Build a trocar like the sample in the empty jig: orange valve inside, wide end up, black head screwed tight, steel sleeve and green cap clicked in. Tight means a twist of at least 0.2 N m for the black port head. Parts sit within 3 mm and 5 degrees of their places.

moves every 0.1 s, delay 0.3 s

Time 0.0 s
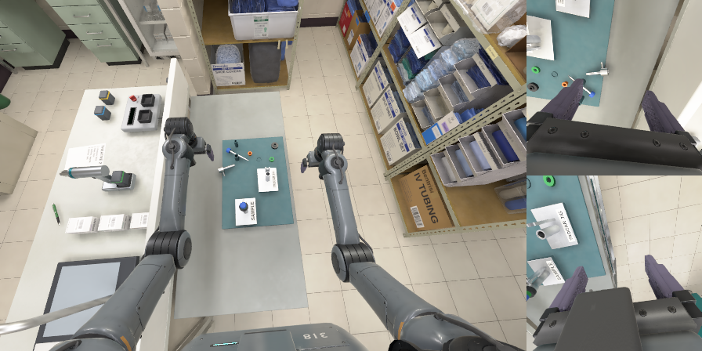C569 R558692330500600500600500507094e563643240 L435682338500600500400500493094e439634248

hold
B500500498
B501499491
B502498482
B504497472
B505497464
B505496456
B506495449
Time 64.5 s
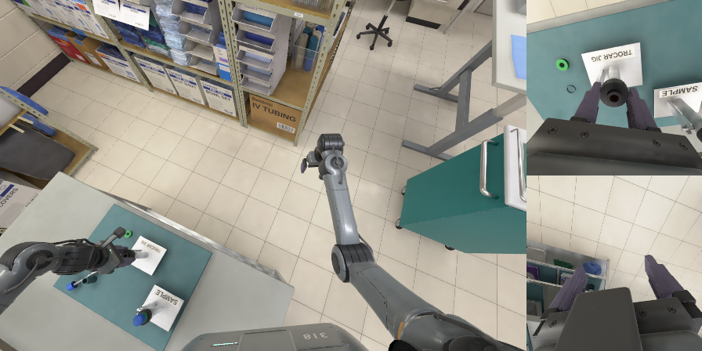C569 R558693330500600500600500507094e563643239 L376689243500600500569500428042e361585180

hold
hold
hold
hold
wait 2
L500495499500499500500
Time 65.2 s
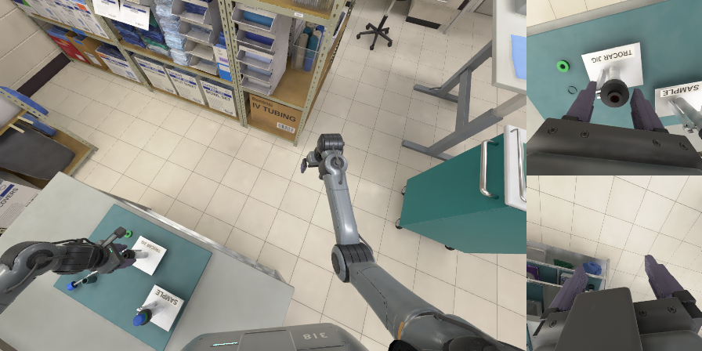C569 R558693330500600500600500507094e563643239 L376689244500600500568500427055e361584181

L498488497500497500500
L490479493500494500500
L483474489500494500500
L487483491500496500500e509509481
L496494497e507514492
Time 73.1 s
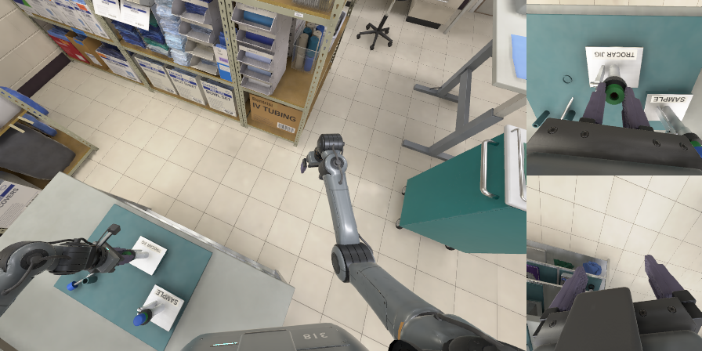C569 R558693330500600500600500507094e563643239 L377687243500600499583500444029e363589178

hold
hold
L500498500500500500513
hold
hold
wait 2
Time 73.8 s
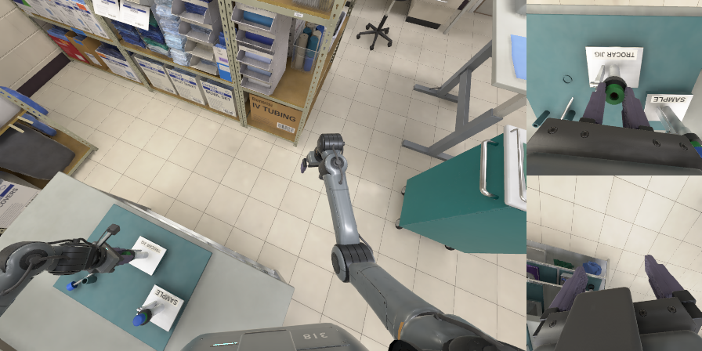C569 R558692330500600500600500507094e563643239 L376687243500600500583500444029e363589177

hold
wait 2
L500496500
L502490500
L509483500
L517478502
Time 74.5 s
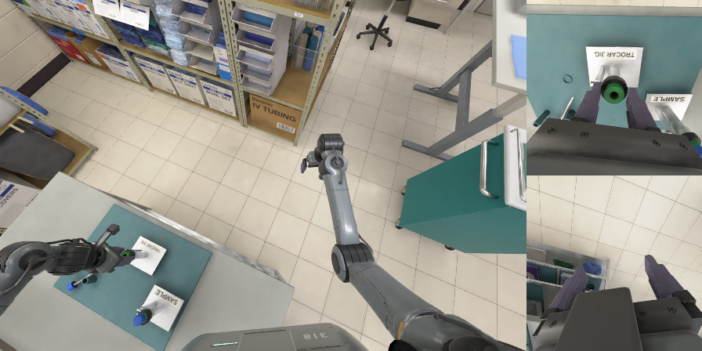C569 R558693330500600500600500507094e563643239 L376686243500600500583500444042e363589177

L525478503e494489509
L528481503e491482517
L524487501e492483517
L517493501e495490511
L509497501
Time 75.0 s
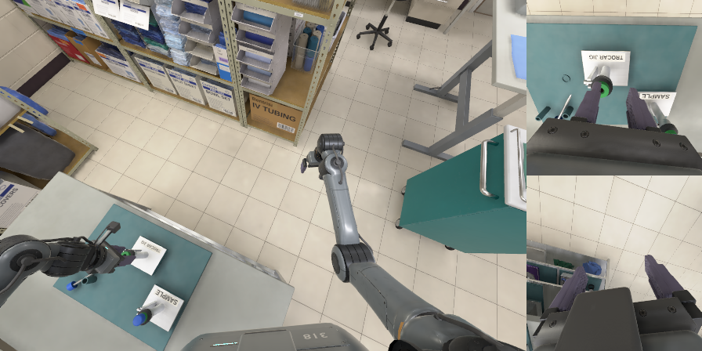C569 R558692330500600500600500507094e563643239 L387675244499600500583500444042e361583180

hold
hold
hold
B496502500
B486508500
B472515500
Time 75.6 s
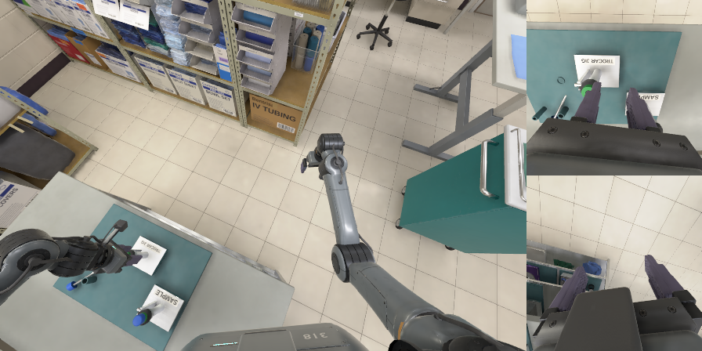C569 R558692330500600500600500507094e563643240 L391673244500600500583500444042e360581184

L498500496 B461520500
B456523500
B457523500
B465519500
B477512500
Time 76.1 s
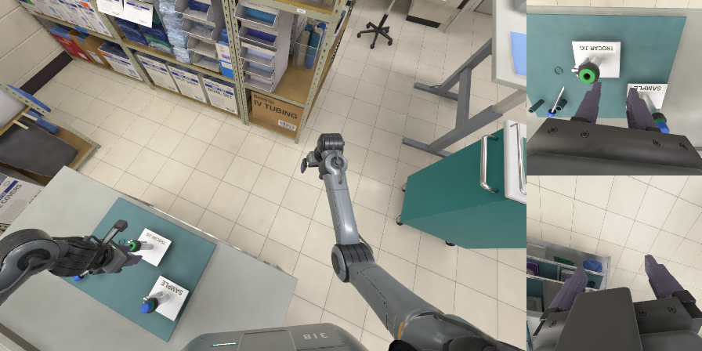C569 R558692330500600500600500507094e562643237 L391673244500600499583500444042e359581181

hold
hold
hold
hold
hold
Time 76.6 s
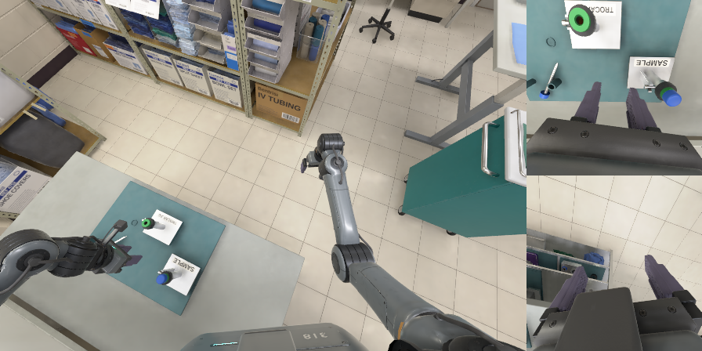C569 R558693329500600500600500507094e563643240 L391673244500600500583500444042e360581183

hold
L499500500500499500504
L495501499500495500500
L489502499500489500500
L479504499500480500500
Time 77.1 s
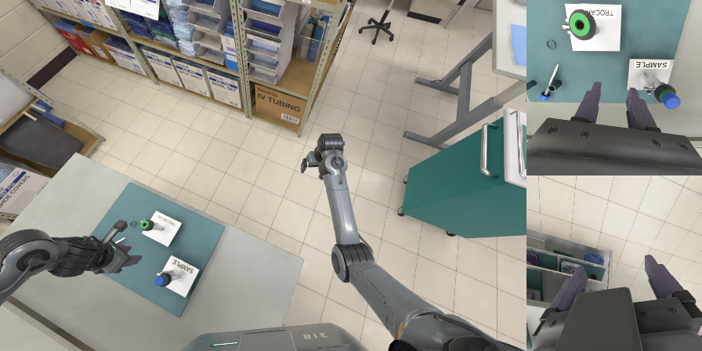C569 R558692330500600500600500507094e563643239 L391673244500600500583500444042e360581183

L471506499500473501500
L467508498500469501500
L466509499500467501500
L466511499500466501500
L466512499500466501500
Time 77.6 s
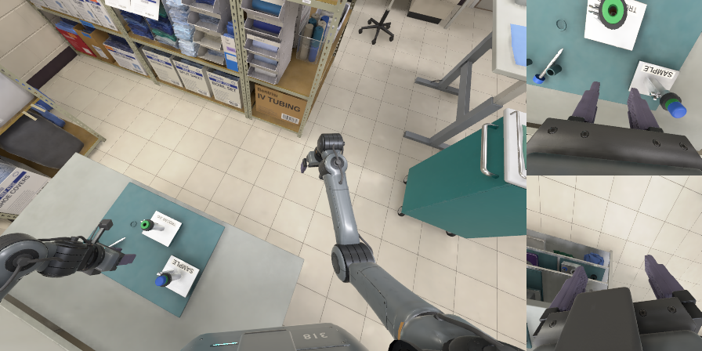C569 R558692330500600500600500507094e563643240 L381675244499600499597500476046e363586177

L467512498500467501500
L467513498500467502500e501504500
L467514498500467502500e500503503
L467514499501467502500e500505505
L467514499501466502500
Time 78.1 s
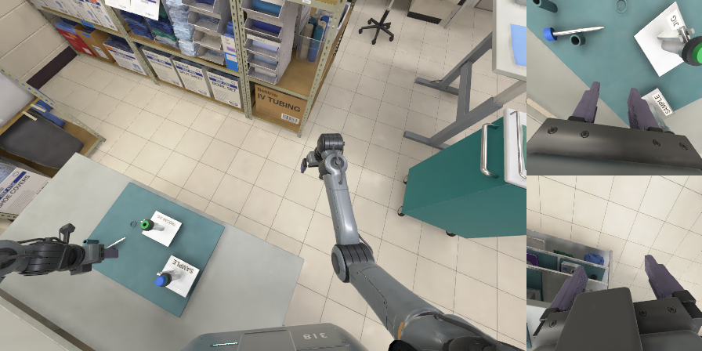C569 R558692330500600500600500507094e563643239 L362681243499600499592502540046e364589175

L468515498501466501500
L469516499501467501500
L469516499500467502500
L468517499500467502500
L469518498501467502500
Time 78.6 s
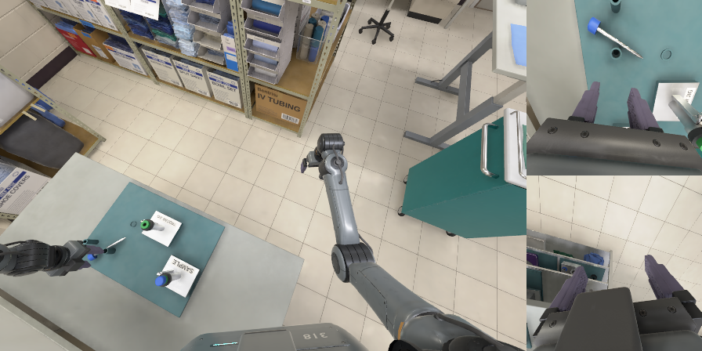C569 R558692330500600500600500507094e563643239 L343690242498600498548502588046e364593179

L470519498501466502500
L472520499501467502500
L475522500501468502500
L479522499501470502500
L486518499501478501500
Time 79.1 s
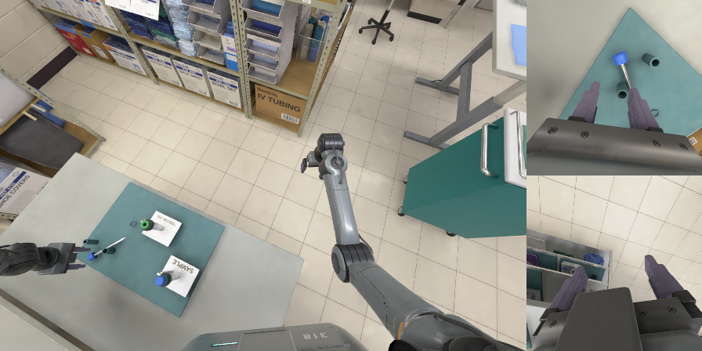C569 R558692330500600500600500507094e563643239 L326700241496600497484502599046e366601189

L492513499500486501500
L496506500500493501500
hold
hold
L500504500
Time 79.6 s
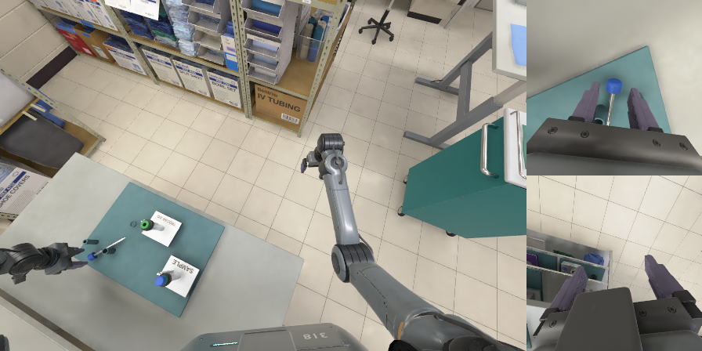C569 R558692330500600500600500507094e563643239 L318709241496600497446500584046e368607198

L500509500
L500514500
L500518499
L500518499
L500516500
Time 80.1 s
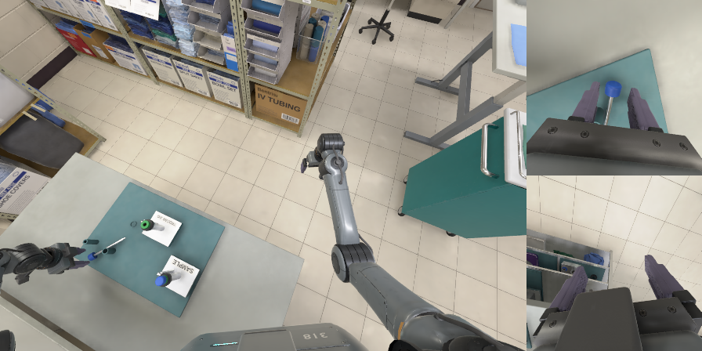C569 R558692330500600500600500507094e563643240 L318712241496600497444500583046e370609200

L500511501
L500506500
L499503500
L499501500
hold
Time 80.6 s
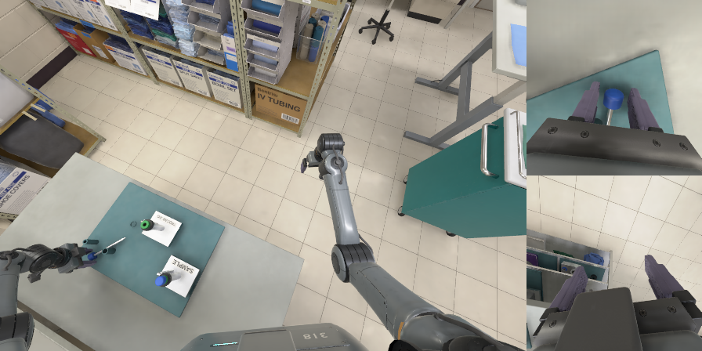C569 R558692330500600500600500507094e563643239 L318720241496600497444500583046e372612206

L500500499500500500460
L500500500500500500460
L500500500500500500460
hold
L500500500500500500468
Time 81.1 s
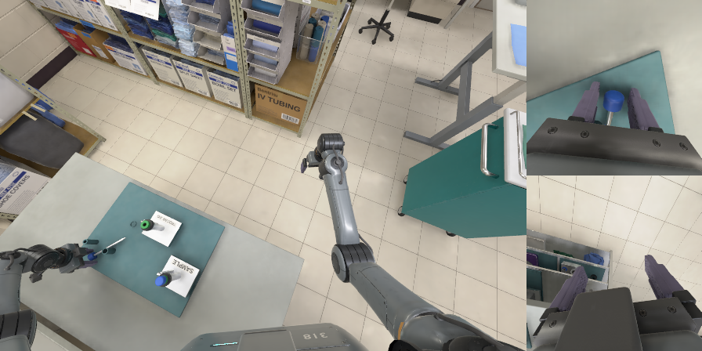C569 R558692330500600500600500507094e563643240 L318721241496600497444500583046e372612206

hold
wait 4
L499494501501502500500
L499487503503505500500
L498476508507511499500
L500466513511517499500e491485468
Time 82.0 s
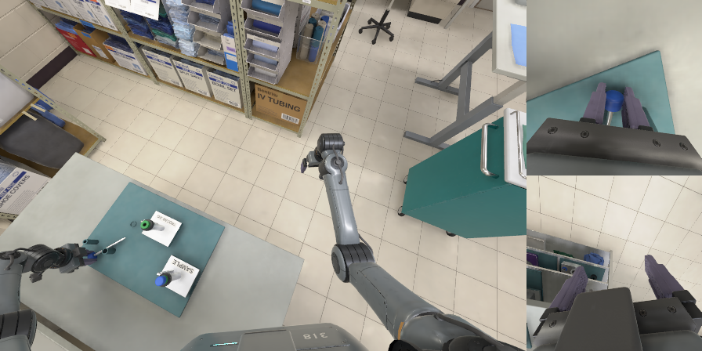C569 R558692330500600500600500507094e563643239 L318720241496600497445500583028e372612205

L502458518515522500500e492482461
L506456521517526501500
L510456522518527502500
L513456523519527504500
L518458523519526506500
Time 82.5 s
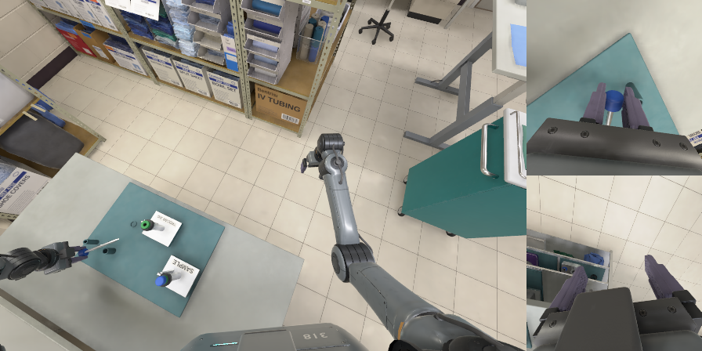C569 R558692330500600500600500507094e563643240 L318706247497599514467486593028e368606191

L521460523519525508500
L524462522519524509500
L527463521519523511500
L529465521520522513500
L532467521520521514500e520513476
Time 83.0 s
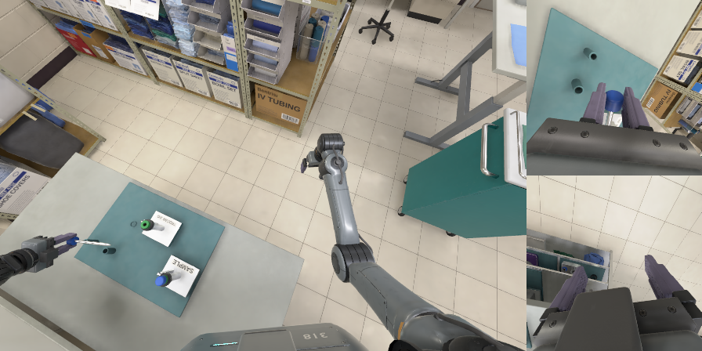C569 R558692330500600500600500507094e563643240 L328680260504586550523450584028e370597169

L534468520521519515500e521514478
L536470519521518516500e522513479
L538473517520517517500
L540474516521515518500
L542476514522514520500
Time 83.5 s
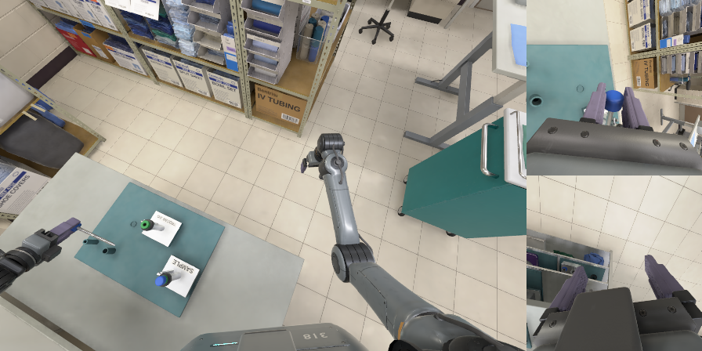C569 R558692330500600500600500507094e563643239 L345661272509564576566438543028e380603156

L544478511522512521500
L546481506522510521500
L546485501521509522500
L543491493520507521500
L537496487519505520500
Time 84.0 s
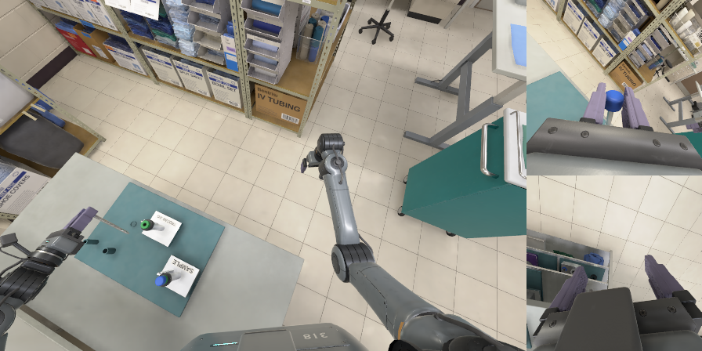C569 R558692330500600500600500507094e563643240 L366649279513536592590457504028e391609148

L526500486515503515500
L515502489510502509500
L506502494504501505500
hold
hold
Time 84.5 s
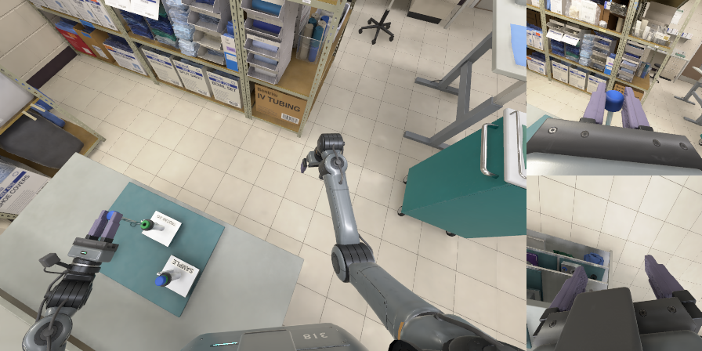C569 R558692330500600500600500507094e563643240 L388644274516505599599497484028e409614139

hold
L500500500
hold
L500502500
L501505501
L501510501
L500514501
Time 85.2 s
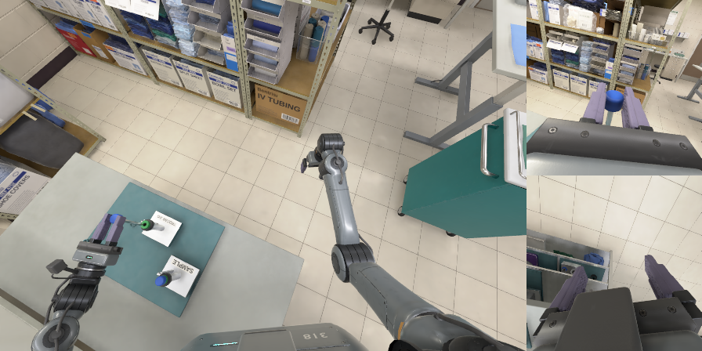C569 R558692330500600500600500507094e563643239 L389645273516504599599500484028e409614139

L499519500
L500522500
L500527500
L500531500
L500534501
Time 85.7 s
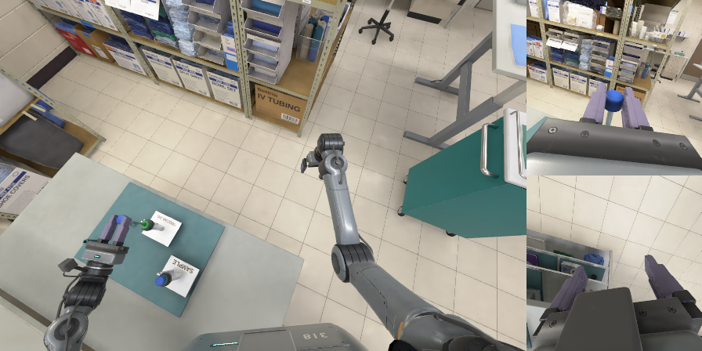C569 R558692330500600500600500507094e563643239 L389654273516504599599500484028e409617141

L500535500e502514513
L500533500
L500529500
L500521500
L500515500
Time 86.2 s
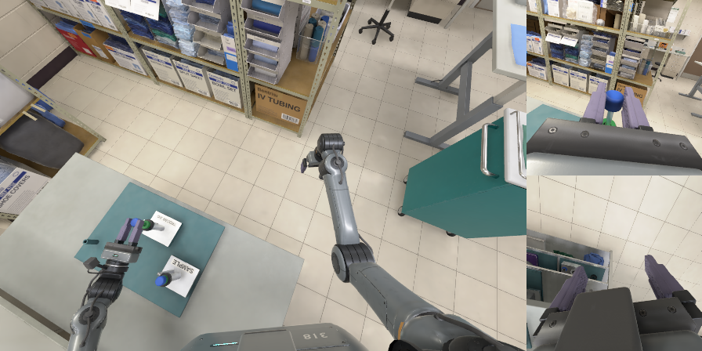C569 R558692330500600500600500507094e563643239 L389672273516504599599500484028e409623148

L500509500
L500505500
hold
hold
L500501500500500501514
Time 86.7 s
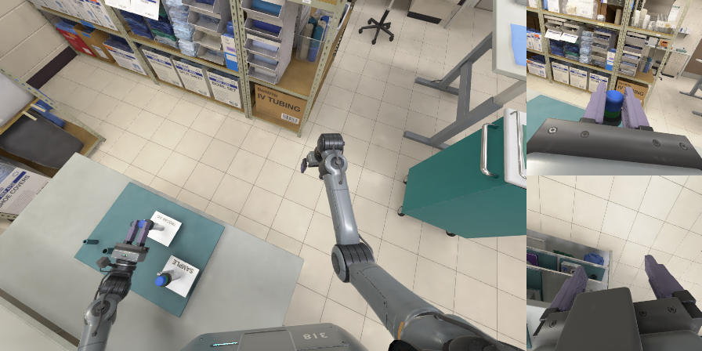C569 R558692330500600500600500507094e563643240 L389680273517504599599500483028e409626151

hold
hold
hold
hold
hold
L500500500
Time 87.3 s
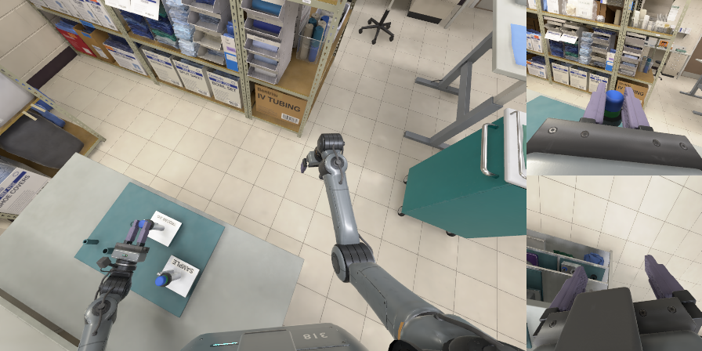C569 R558692330500600500600500507094e563643240 L389680273517504599599501483039e409626151

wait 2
L500495500
L500489499500500500540
L499479493500500500540
L498472486500500500540
L496472476500500500540
L495475470500500500540
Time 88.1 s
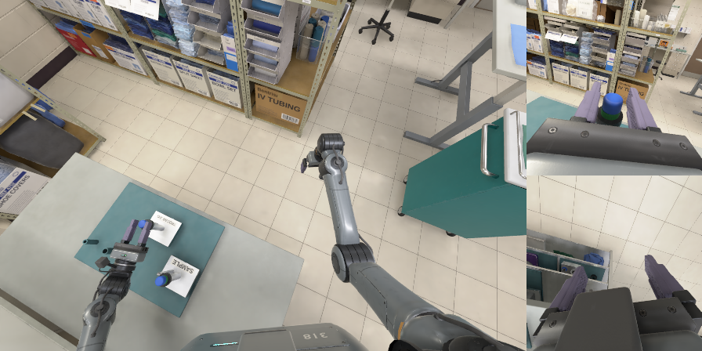C569 R558692330500600500600500507094e563643239 L389677273517504599599501483042e409623148

L496482473500500500531e509483481
L497490482e508490489
L499496492e503495495
Le500499499
hold
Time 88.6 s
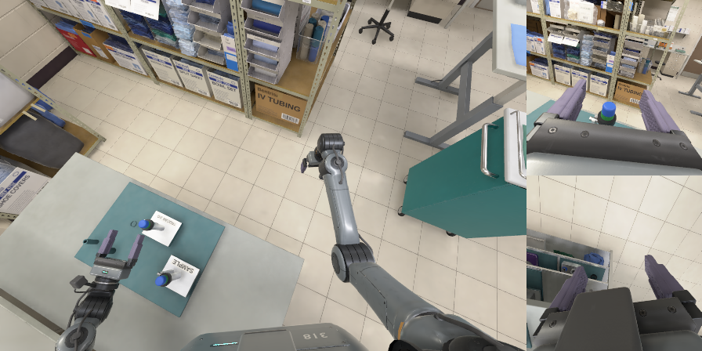C569 R558692330500600500600500507094e563643240 L387664260516505599599501484094e412613137

hold
hold
hold
hold
hold
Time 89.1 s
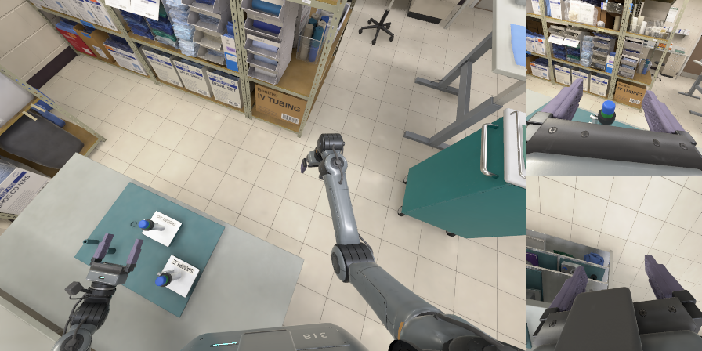C569 R558692330500600500600500507094e563643239 L387663259516504599599501484094e412613137

hold
hold
hold
hold
hold
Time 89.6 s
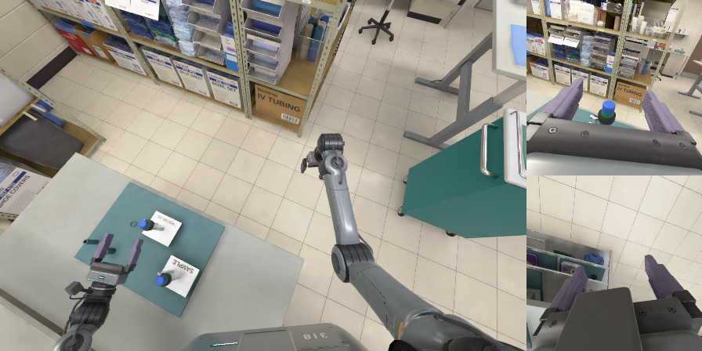C569 R558692330500600500600500507094e563643239 L387664259516504599599501484094e412613137

done
